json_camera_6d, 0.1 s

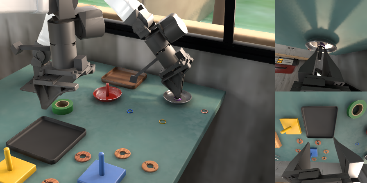R -209 15 879, 0 91 42, 25 -41 88, 75. L 124 3 1129, 60 77 21, 29 -45 85, 21. Camera 563, 2 -88 -48
{"right": {"position": [-0.209, 0.015, 0.879], "rotation": [-0.967, -0.106, 0.232, 0.255, -0.412, 0.875], "gripper": 0.075}, "left": {"position": [0.124, 0.003, 1.129], "rotation": [-0.749, 0.445, 0.490, 0.285, -0.451, 0.846], "gripper": 0.021}}

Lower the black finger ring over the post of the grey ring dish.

{"right": {"position": [-0.209, 0.015, 0.879], "rotation": [-0.967, -0.106, 0.231, 0.254, -0.412, 0.875], "gripper": 0.075}, "left": {"position": [0.124, 0.005, 1.130], "rotation": [-0.751, 0.443, 0.489, 0.285, -0.451, 0.846], "gripper": 0.032}}
